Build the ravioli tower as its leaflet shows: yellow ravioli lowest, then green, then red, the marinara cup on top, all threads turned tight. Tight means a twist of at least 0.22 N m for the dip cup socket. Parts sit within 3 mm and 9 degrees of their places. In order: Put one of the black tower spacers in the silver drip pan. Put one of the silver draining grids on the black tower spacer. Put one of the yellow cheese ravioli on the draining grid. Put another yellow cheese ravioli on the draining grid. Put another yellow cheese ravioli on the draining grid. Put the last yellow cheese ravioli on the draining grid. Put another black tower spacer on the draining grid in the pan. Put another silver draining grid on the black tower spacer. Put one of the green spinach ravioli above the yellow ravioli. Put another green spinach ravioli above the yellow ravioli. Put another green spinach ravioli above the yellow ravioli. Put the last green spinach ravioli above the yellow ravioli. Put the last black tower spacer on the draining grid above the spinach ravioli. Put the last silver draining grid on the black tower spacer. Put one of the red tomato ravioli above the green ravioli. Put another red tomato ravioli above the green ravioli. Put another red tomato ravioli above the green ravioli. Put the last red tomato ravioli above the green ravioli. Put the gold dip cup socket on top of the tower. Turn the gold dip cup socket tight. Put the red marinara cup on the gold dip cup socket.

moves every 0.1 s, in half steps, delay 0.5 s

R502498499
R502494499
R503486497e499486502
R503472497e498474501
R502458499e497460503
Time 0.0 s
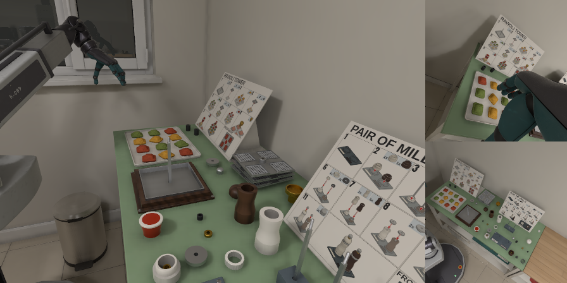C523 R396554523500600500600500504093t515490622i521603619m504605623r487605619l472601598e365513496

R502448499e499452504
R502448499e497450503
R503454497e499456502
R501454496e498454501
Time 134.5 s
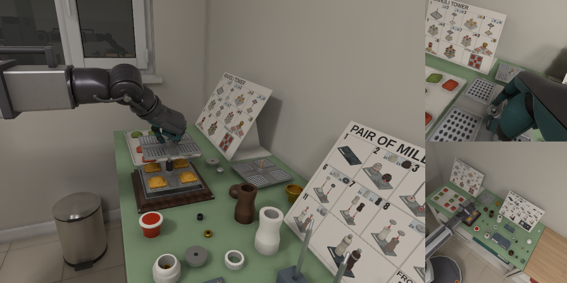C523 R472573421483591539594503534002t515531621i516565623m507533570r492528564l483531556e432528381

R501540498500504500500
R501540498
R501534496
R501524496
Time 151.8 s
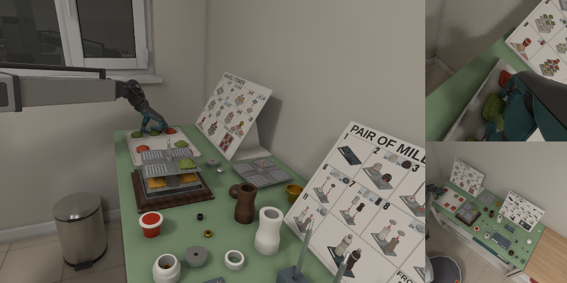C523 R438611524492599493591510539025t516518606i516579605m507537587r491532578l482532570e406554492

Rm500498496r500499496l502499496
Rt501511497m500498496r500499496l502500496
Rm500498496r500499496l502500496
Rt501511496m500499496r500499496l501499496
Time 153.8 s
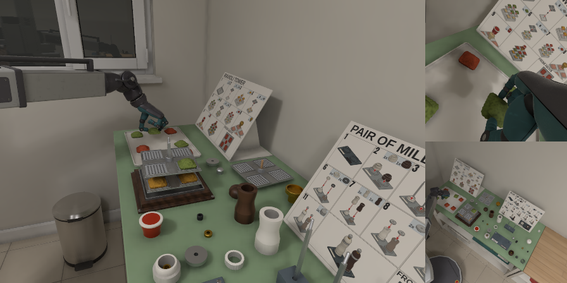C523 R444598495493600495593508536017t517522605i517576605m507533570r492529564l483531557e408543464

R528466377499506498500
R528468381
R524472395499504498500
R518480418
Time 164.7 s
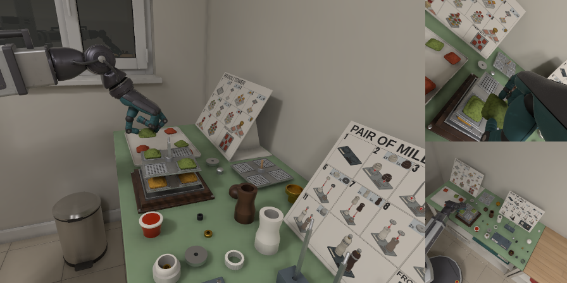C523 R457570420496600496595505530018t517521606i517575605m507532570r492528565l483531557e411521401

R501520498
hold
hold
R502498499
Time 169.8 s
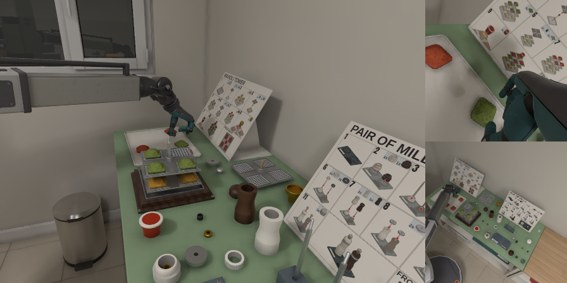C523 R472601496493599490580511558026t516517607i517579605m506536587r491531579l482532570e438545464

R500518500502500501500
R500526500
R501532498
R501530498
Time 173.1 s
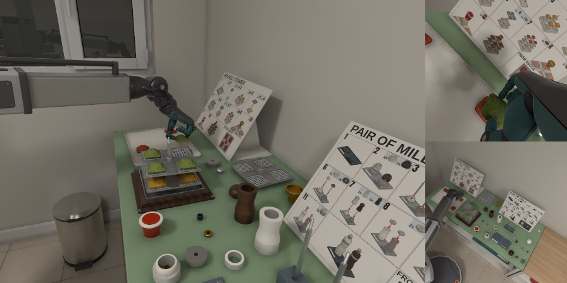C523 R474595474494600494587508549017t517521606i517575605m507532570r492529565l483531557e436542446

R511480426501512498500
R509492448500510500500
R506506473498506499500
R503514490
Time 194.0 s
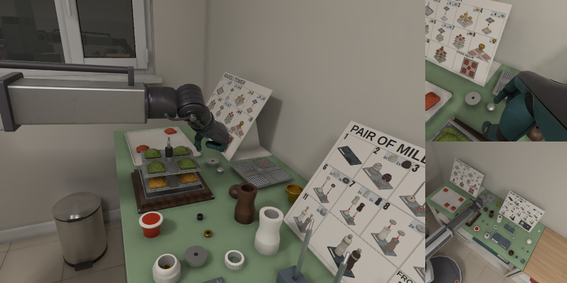C523 R502584434476589539589504545019t515521622i515574623m506536587r491532578l481532571e466538392

hold
hold
B504500500
B515498500
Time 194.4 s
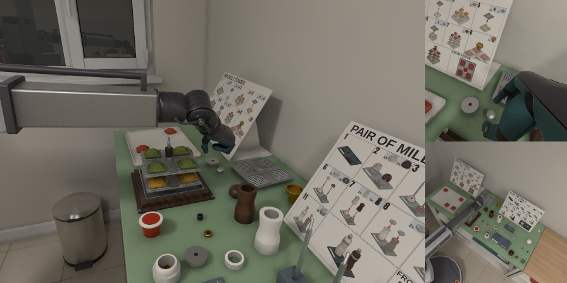C523 R505587438477589540590504543019t515521622i515574623m506536587r491532578l481532571e469541396

B528495500
R509506496499500502500 B540494500
B545493500
R500500500 B545493500
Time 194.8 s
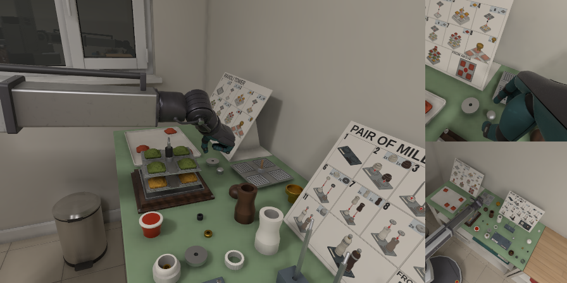C523 R505587438478589540590503543019t515521622i515574623m506536587r491532578l481532571e469541396

B538495500
B526496500
B512498500
hold
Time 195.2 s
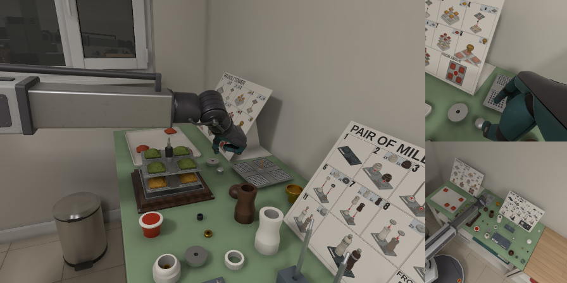C523 R516587437478589540590503543019t516521622i515574623m506536587r491532578l481532571e481541395

hold
hold
hold
hold
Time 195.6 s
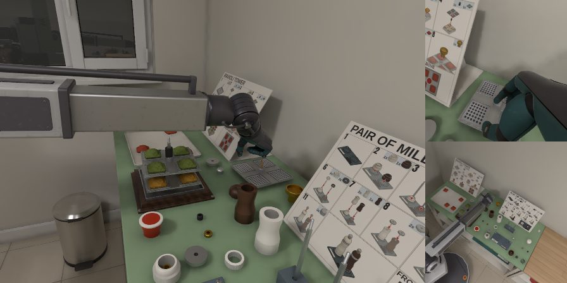C523 R533588436477589539590504543019t516521622i515574623m506536587r491532578l481532571e497541393

hold
R510502503
R522506509
R541512516
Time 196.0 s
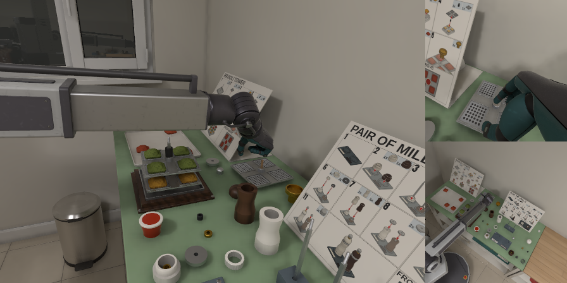C523 R533587435477589539590504543019t516521622i515574623m506536587r491532578l481532571e497541393

R553516524
R552518523
R542516519
R524516509
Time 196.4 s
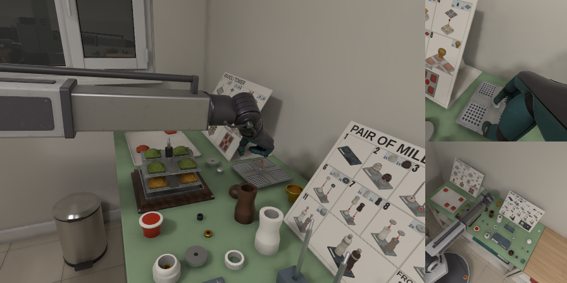C523 R534587436477589539590504543019t516521622i515574623m506536587r491532578l481532571e498541394

R508518500
R501512498
hold
R499498498501500498500
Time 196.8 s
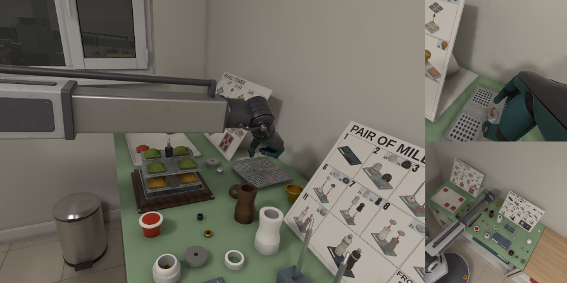C523 R544591441477589539590504543019t516521622i515574623m506536587r491532578l481532571e508544398

hold
hold
R502510499
R501522498
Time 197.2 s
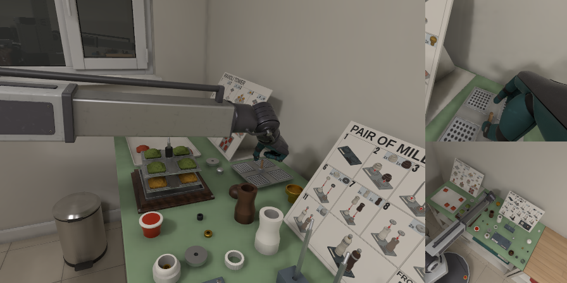C523 R547594442477589539590504543019t516521622i515574623m506536587r491532578l481532571e511547400

R500534500
R500540500
R501538498
R501526498
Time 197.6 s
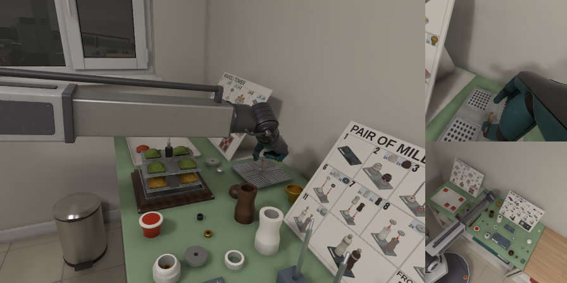C523 R547594442478589540590503543019t516521622i515574623m506536587r491532578l481532571e511548400

R501512498
hold
hold
R501500498t500504500i500498500
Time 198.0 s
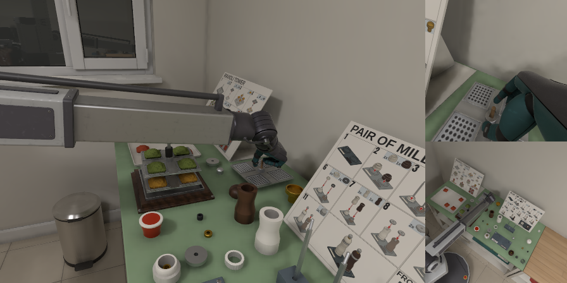C523 R547601442478589539590503543019t516521622i515574623m506536587r491532578l481532571e511554400

Rt500506500i500496500
Ri500497500
Rt500505500i500497500
Rt500505500i500497500
Ri500497500
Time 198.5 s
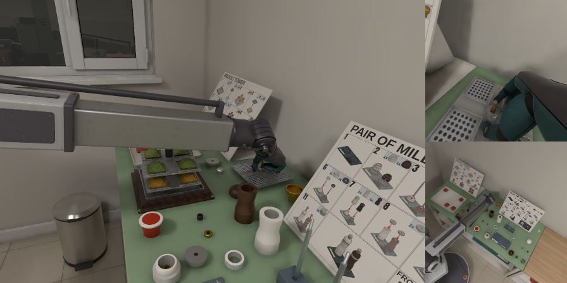C523 R547605442478589540590503543019t516521622i515574623m506536587r491532578l481532571e511557400

Rt499505500i500496500
Rt499500500i500496500
Ri500495499
Rt500505498i500496499l501500500
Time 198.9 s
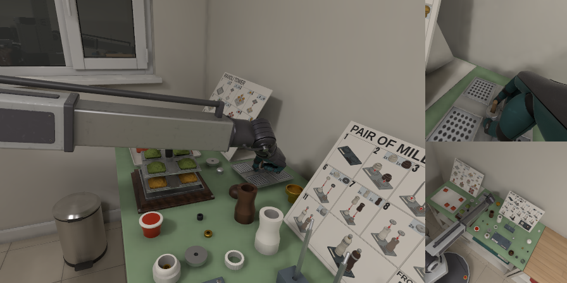C523 R547605442478589539590503543011t516527622i515570623m506536587r491532578l481532571e511557400

Rt501511497i501492499m500499497r500499497l501500498
Rt501515495i501490498m500498496r500499496l502499496
Ri501489498m500498496r500499496
Ri502488498m500498496r500499496l502500496
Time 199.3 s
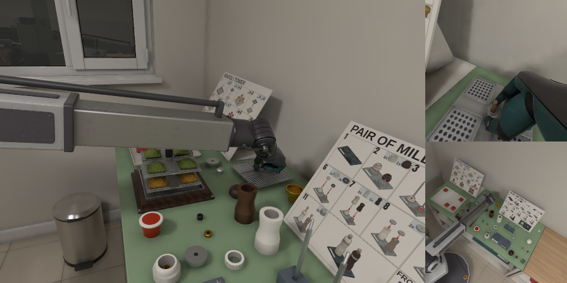C523 R547605442478589539590503543006t515530623i515567623m506536587r491532578l481532571e511557400

Rm501498496r500499496l502500496
Rm501499496r500499496l501499496
Rt502514495m500499496r500499496l501499496
R501490498i501488497m500499496r500499496l500499496
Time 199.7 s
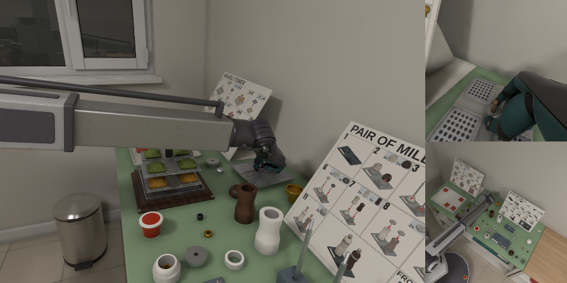C523 R547605442478589539590503543004t515531622i515565623m506535585r491531577l482532569e511557400

R501476498m500499496r500499496
R501460498m500499496r500499496l500500498
R501444498m500499496r500500496l501501498
R501442498500502500500m500500496r500500496
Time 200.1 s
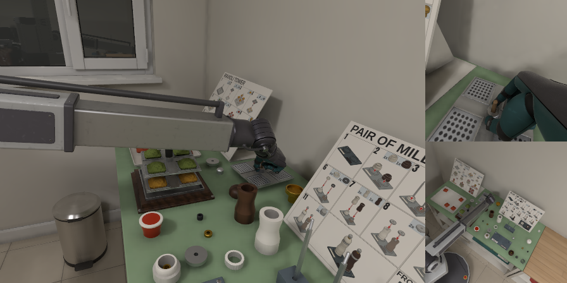C523 R547605442478589540590503543003t515531622i516565623m507533579r492530572l483531563e511557400

R499452498500506500500
R489462495502514501500i502487497m500501497r500500496
R472468490502526501500
R448462485500540500500
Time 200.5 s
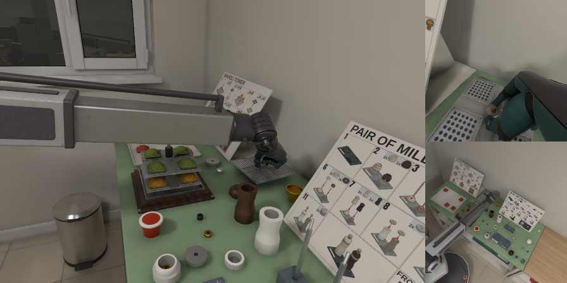C523 R547599442478589539590503543002t515531622i515565622m507532575r492529568l483530559e511553400

R426448481500552500500
R412438479500556500500
R404434478498560501500
R398434477498562501500
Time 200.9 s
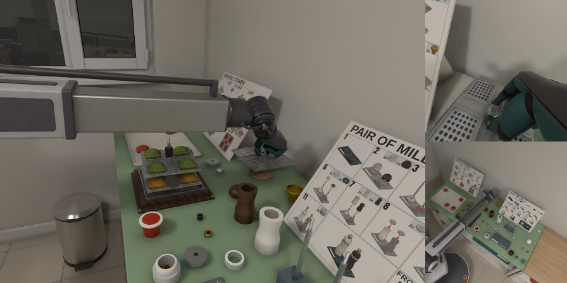C523 R545590442481589542593503536002t515532622i515565623m507533571r492529565l484531557e508544400

R397438476500562500500
R393444475500562500500
R391450474498562501500
R388460471498562501500
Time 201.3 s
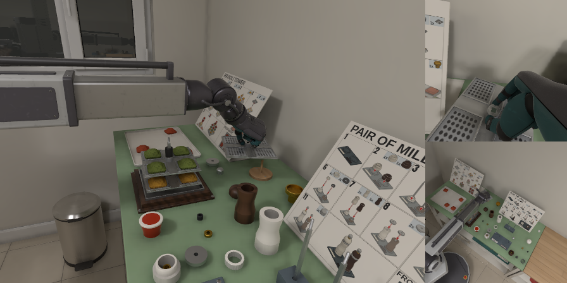C523 R529578438498589546600503498002t515532622i515565623m507533570r492529565l484531556e484535402

R387472467498562501500
R385482464498562501500
R392496464499556502500
R415506469499548502500
